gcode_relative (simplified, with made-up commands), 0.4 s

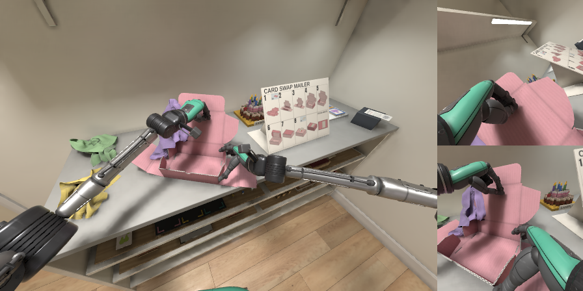R 523 -62 67, 16 69 -71, 99 -15 8, 96, tips 15 -20 118, 22 112 121, 11 119 119, -14 116 118, -28 109 99. L 682 -16 177, 55 -39 -74, -60 43 -68, 0, tips 15 -48 122, 24 -49 125, 5 -47 123, -10 -43 56, -22 -42 51. Base. Head -6 33. Camera 149 -9 489, 75 -9 -66, -10 -99 1

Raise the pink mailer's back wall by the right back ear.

T1 G91 G1 X-1.2 Y0.1 Z-0.9
T1 M100 (middle) -2.5 -2.9 0.8
T1 M100 (ring) 0.3 -1.2 -0.4
T1 M100 (little) 0.0 1.2 -1.0
T2 G91 G1 X22.4 Y-15.2 Z-16.2 A3.3 B3.9 C-0.6 S0.0
T2 M100 (thumb) -2.1 4.6 5.4
T2 M100 (index) 0.3 -3.3 2.4
T2 M100 (middle) -0.1 -2.9 1.8
